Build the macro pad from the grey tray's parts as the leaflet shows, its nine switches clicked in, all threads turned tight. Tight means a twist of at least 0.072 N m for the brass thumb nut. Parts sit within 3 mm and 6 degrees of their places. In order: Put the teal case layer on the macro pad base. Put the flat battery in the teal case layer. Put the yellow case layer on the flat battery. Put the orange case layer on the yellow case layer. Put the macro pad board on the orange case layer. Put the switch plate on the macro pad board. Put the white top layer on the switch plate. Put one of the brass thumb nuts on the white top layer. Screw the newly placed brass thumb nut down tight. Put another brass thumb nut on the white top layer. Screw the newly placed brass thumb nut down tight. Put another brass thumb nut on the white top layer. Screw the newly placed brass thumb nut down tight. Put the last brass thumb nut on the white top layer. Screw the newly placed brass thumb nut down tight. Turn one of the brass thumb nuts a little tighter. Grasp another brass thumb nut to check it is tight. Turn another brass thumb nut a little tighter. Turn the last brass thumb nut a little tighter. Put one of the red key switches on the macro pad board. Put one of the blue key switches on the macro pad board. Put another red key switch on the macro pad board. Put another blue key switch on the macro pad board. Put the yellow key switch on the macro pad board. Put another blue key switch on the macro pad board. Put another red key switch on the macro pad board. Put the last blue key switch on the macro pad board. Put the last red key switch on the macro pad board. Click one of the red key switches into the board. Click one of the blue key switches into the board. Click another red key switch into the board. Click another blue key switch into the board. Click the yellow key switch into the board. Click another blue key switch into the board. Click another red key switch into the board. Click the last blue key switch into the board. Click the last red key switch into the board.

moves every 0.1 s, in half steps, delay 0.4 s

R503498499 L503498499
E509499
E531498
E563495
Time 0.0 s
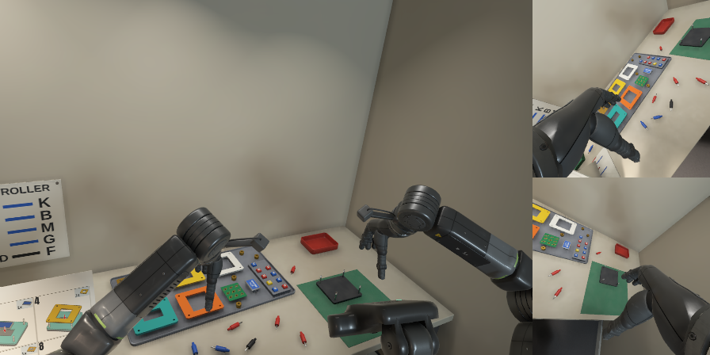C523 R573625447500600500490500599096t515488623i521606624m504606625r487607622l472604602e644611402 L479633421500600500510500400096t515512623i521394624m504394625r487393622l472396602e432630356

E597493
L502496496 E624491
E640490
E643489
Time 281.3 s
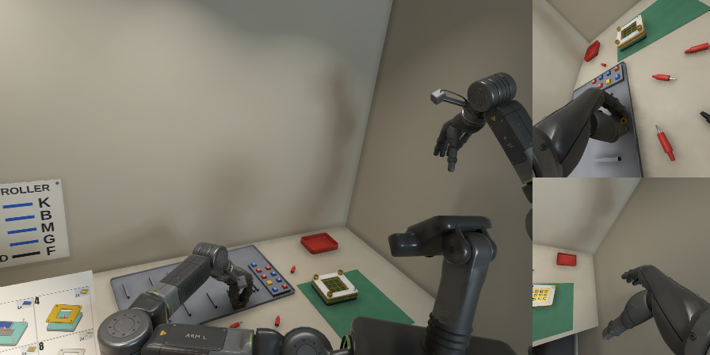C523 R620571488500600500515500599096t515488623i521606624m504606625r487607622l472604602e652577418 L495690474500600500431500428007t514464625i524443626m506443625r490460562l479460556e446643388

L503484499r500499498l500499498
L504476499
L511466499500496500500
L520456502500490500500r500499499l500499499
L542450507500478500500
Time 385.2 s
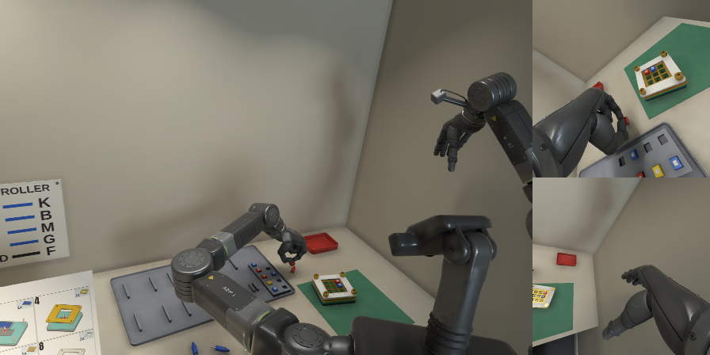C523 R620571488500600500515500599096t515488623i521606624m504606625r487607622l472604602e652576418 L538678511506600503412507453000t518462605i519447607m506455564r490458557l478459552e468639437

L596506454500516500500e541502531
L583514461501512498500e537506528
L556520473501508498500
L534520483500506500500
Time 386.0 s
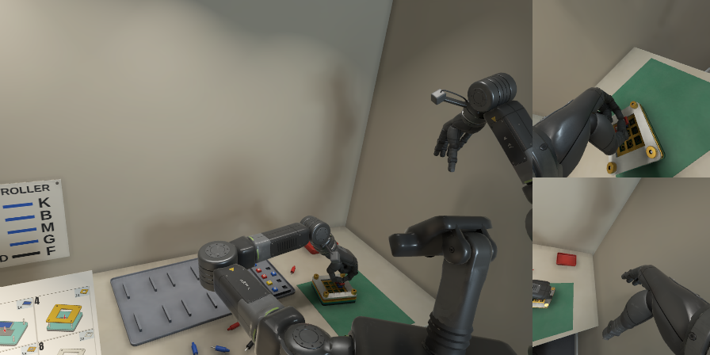C523 R620571488500600500515500599096t515488623i521606624m504606625r487607622l472604602e652577418 L574681495507600502405507471000t518462605i519447607m506455564r490458557l478459552e481640448

hold
hold
hold
hold
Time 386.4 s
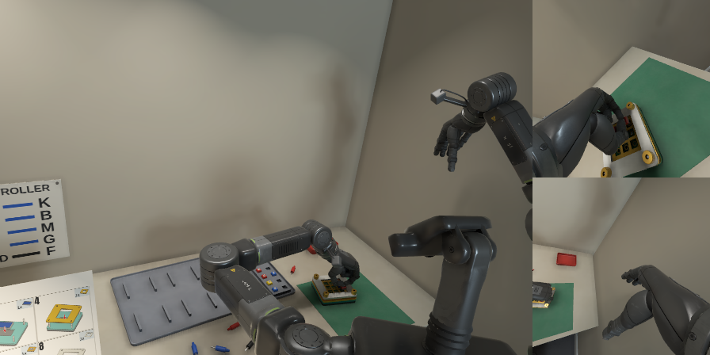C523 R620571488500600500515500599096t515488623i521606624m504606625r487607622l472604602e652577418 L575683494507600502404507472000t518462605i519447607m506455564r490458557l478459552e482641449

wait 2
L501498498499500504500
L501498498498500506500
L503498499495500509500
L502500501494498513500
L503502499495498511500
L503504499498500508500
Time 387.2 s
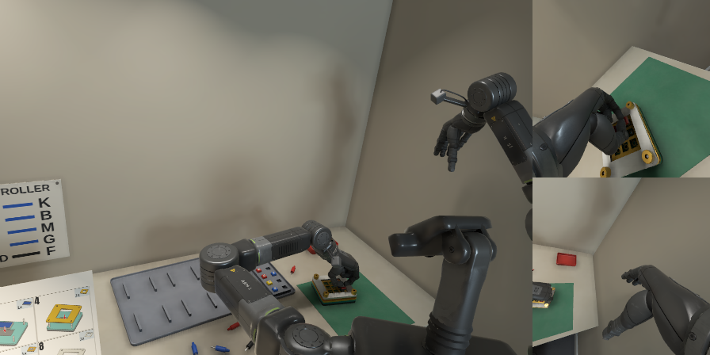C523 R620571488500600500515500599096t515488623i521606624m504606625r487607622l472604602e652577418 L575684494506600502404506472000t518462605i519447607m506455564r490458557l478459552e482641449

L501506498
L501506498
L501506498t500497499i501503498
hold
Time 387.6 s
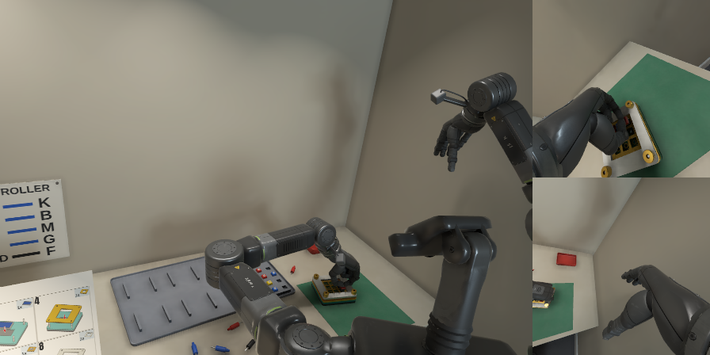C523 R620571488500600500515500599096t515488623i521606624m504606625r487607622l472604602e652577418 L575684495499600498404499471000t518462605i519447607m506455564r490458557l478459552e485640451

hold
hold
L501498496
hold
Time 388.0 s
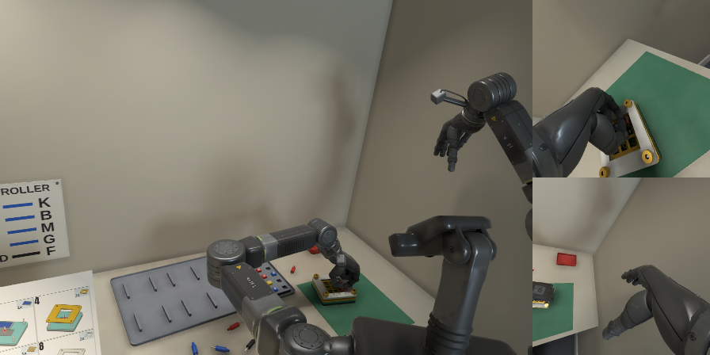C523 R620571488500600500515500599096t515488623i521606624m504606625r487607622l472604602e652577418 L575686495498600498404497471000t518462605i519447607m506455564r490458557l478459552e486640451

hold
hold
Lt500499499i500502499
Lt501500500i500501500
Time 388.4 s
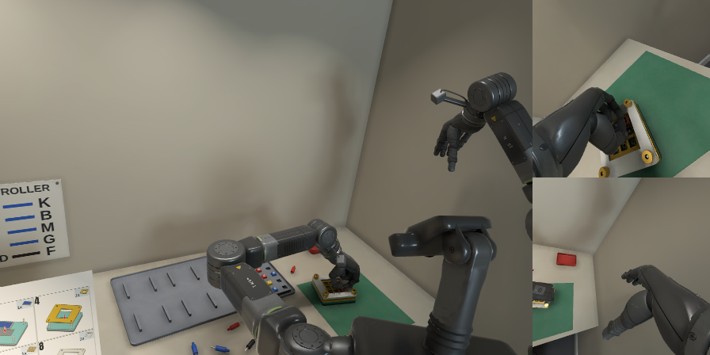C523 R620571488500600500515500599096t515488623i521606624m504606625r487607622l472604602e652577418 L575686495498600498404497471000t517462606i520447607m506455564r490458557l478459552e486640451

Lt500501500i500499500
L501498498t500502500i500498500
Lt500503500i500497500
Li499495500m500501504r500501504l500502502
Lm500500506l501502503
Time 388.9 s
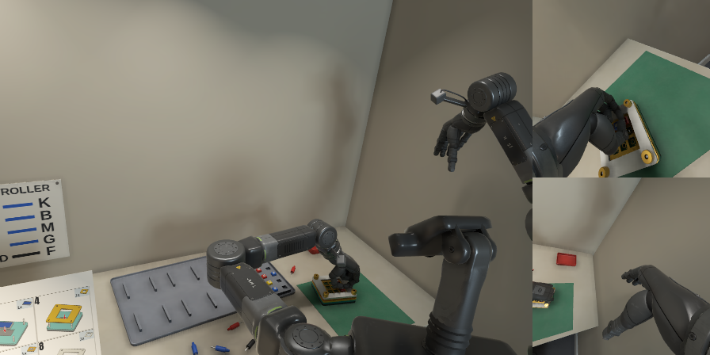C523 R620571488500600500515500599096t515488623i521606624m504606625r487607622l472604602e652577418 L575686495498600498404497471000t518462606i519447607m506455564r490458557l478459552e485640451

Lt500501501m500500506l500501506
Li500499501m500500506r500500502
L501496498m500501504r500500502
L501492498i500499500m500500502r500500502
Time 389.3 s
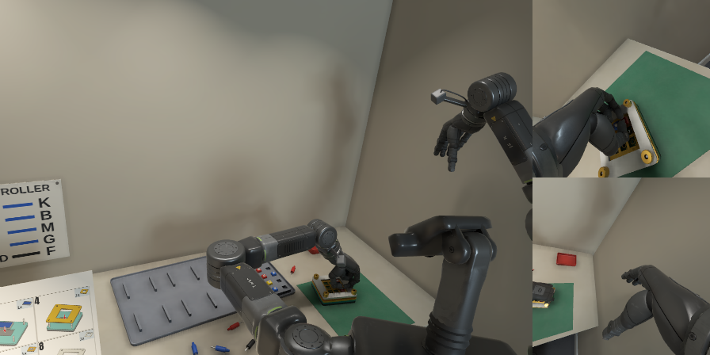C523 R620571488500600500515500599096t515488623i521606624m504606625r487607622l472604602e652577418 L575686495498600498404497471000t518465606i519444607m506456565r490458558l478459553e485640451

L501488498m500500501r500500502l501500501
L499484497r500500502
L490476497500498500500m500500501r500500502
L471470497501494498500
